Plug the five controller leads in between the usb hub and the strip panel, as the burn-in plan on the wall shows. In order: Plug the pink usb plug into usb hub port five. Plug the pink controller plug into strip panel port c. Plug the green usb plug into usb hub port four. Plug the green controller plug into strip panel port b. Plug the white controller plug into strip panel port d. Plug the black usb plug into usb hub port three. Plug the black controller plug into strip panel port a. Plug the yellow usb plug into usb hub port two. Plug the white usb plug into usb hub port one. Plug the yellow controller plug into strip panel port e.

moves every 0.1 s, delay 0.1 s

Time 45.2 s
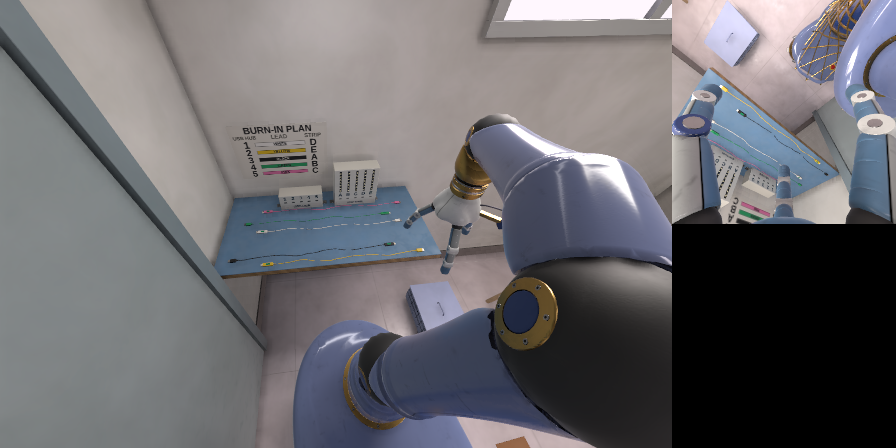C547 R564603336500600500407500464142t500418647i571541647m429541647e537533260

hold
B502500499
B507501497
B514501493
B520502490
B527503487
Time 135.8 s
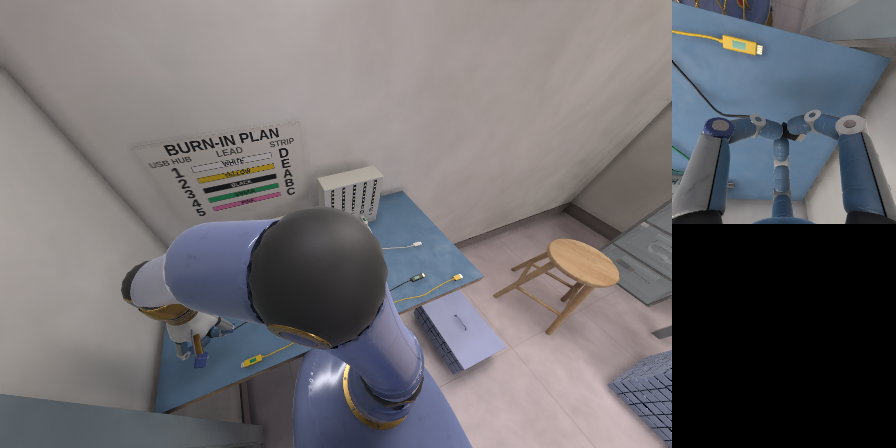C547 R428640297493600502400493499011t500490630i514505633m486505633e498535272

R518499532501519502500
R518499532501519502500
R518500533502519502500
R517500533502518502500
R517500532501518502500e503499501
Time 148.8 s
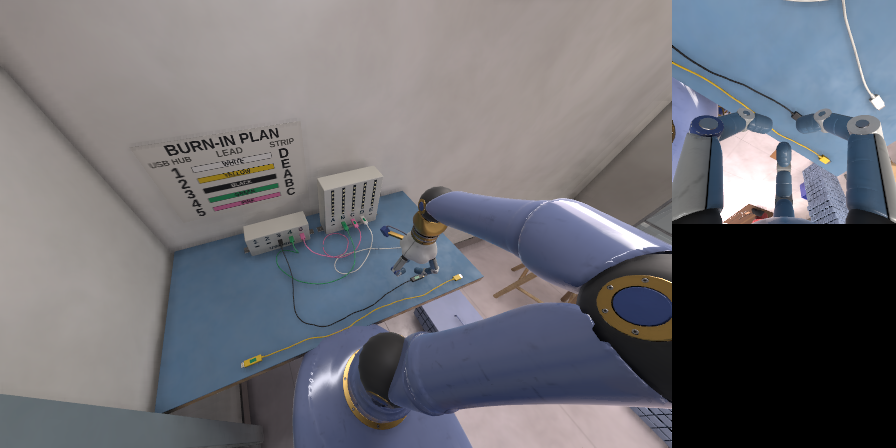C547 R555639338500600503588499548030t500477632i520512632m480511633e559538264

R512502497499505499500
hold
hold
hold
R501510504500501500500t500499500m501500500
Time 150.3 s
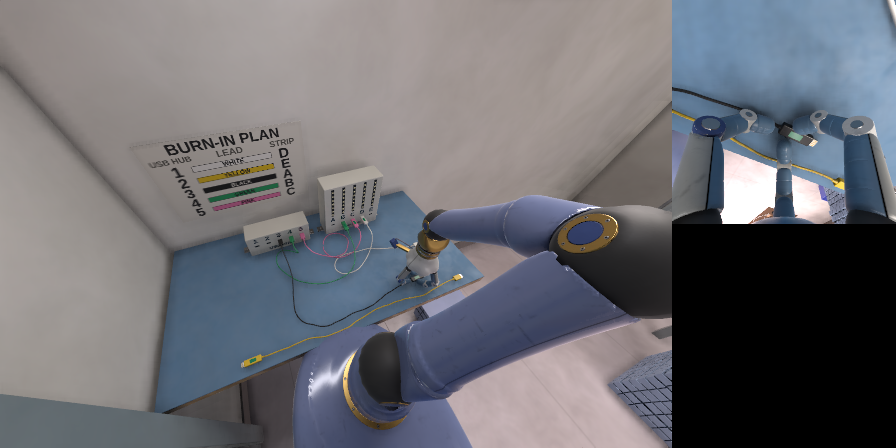C547 R562658340500600500593500537021t500481633i516509633m484509633e565541279

Rt500504500i496497500
R499500499t500504500i500500499m500500499
R499500500t500501499i495498497m505498497
R498500500t500503497i492496495m508496495
Rt500503497i491496495m509495495
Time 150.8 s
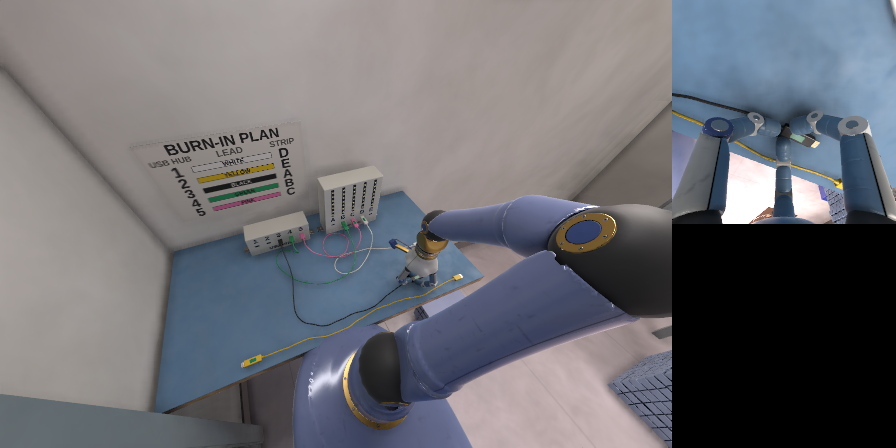C547 R562658340500600500593500537014t500487633i515507633m486507633e564541279

hold
R499499499m509498495
R499498499
R499497500
R500494500
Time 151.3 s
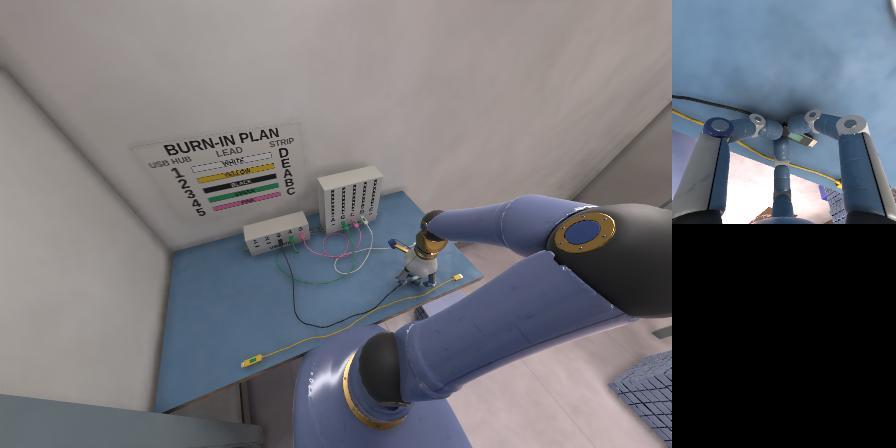C547 R561658339500600500593500537011t500489630i514505633m486504633e564540279

R500490500
R500487500
R500487500
R500492500
hold
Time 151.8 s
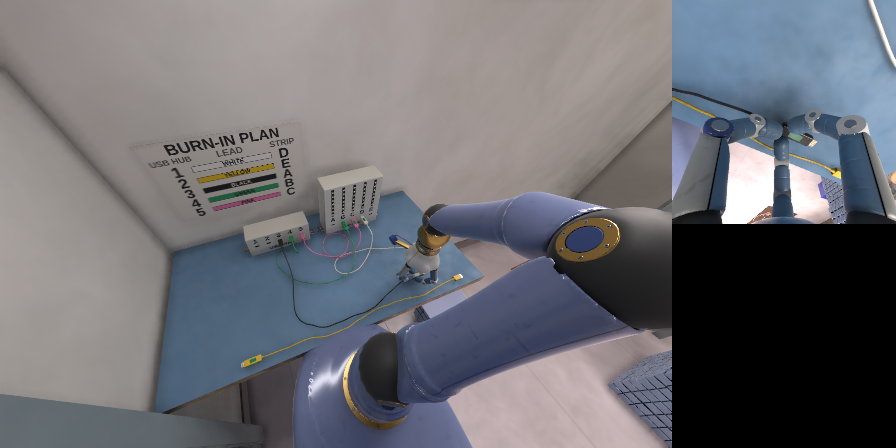C547 R561652339500600500593500537011t500489630i514505633m486504633e561539276

hold
hold
R497491498500499500500
R493482498500496500500
R488477499500490500500
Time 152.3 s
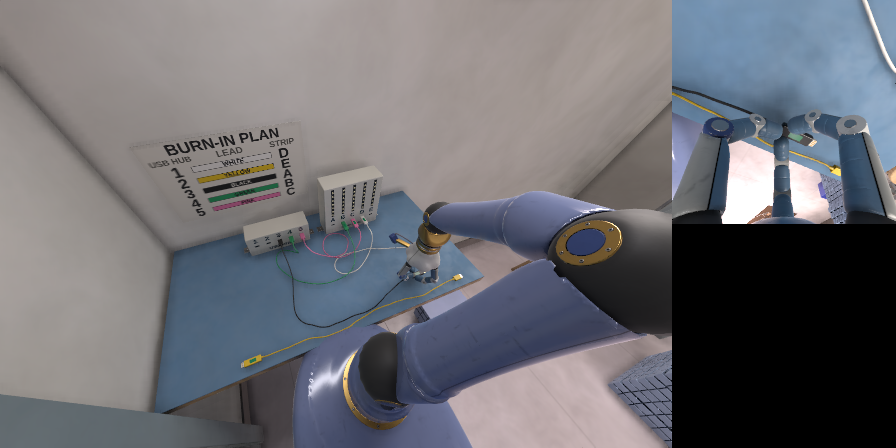C547 R561650339500600500593500538011t500489630i514505633m486504633e559538274

R485478501500485500500
R482482504501482500500
R479486508501481500500
R477492512500482500500e506502508
R476496513500482500500e505501514
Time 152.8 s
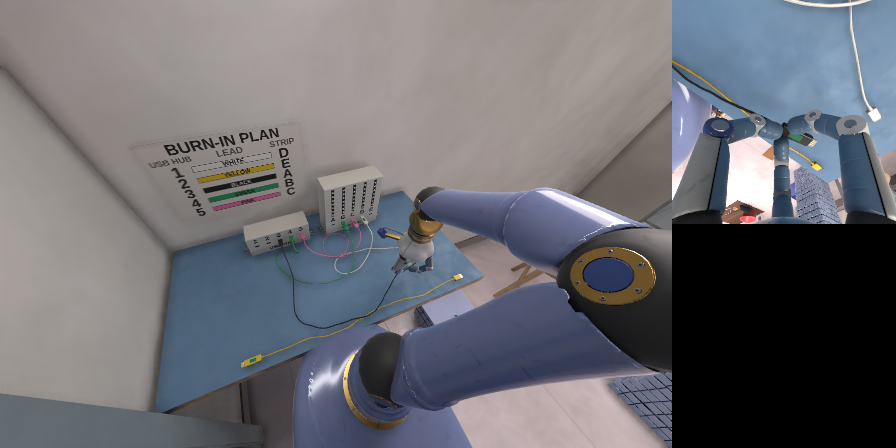C547 R552640341501600502579498561011t500489630i514505633m486504633e557537269

R476498514501482500500e503501516
R477499514501482499500e503501517
R477500515501481500500e502502519
R477500515501481500500e502503519
R476500514501482500500e502504520
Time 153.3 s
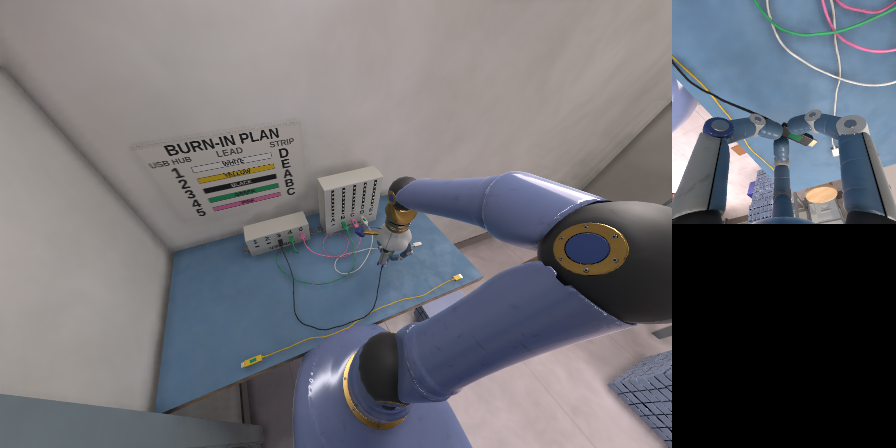C547 R539639348501600503554497584011t500489630i514505633m486504633e559538278

R476500515501482500500e502504520
R477500515501482500500e502504521
R477499515501482500500e503505522
R477499514501482500500e503506522
R476500515501482500500e502507522
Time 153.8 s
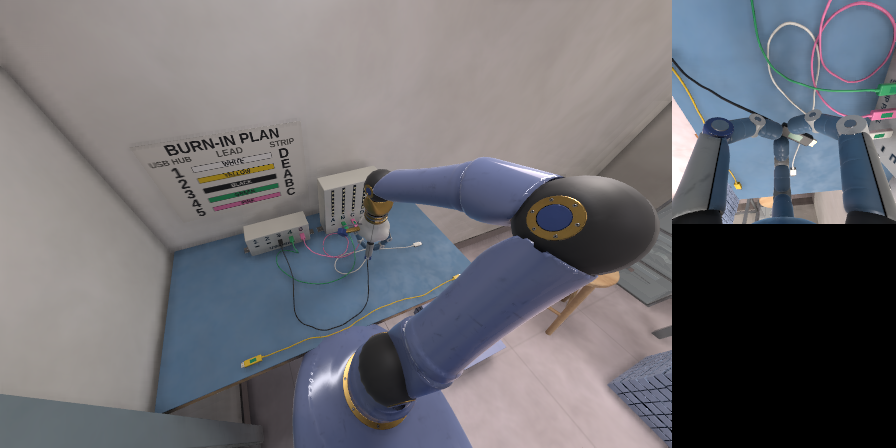C547 R527639357501600504523496597011t500489630i514505633m486504633e560540289

R476500515501482500500e501508523
R477499515501482500500e501509523
R478500515501482499500e500509524
R477502515501482499500
R478505517501481500500
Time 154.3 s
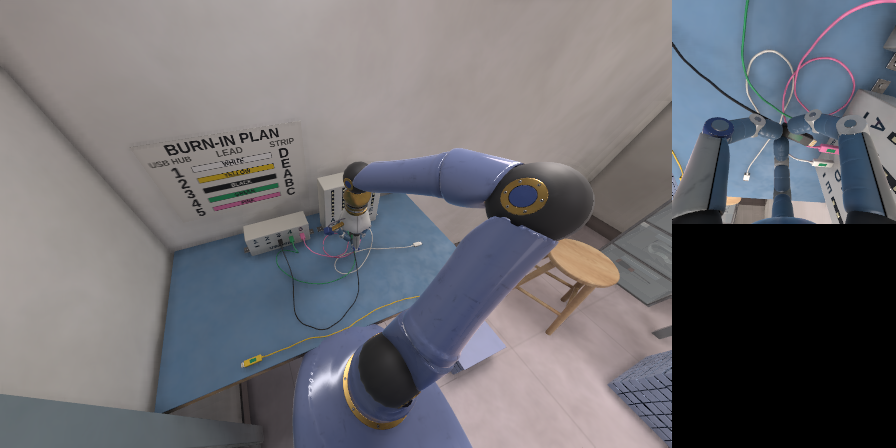C547 R514639365501600505489495599011t500489630i514505633m486504633e560545303

R481507518501482500500
R485510518501487500500
R487512516501492500500
R492512513
R495509510
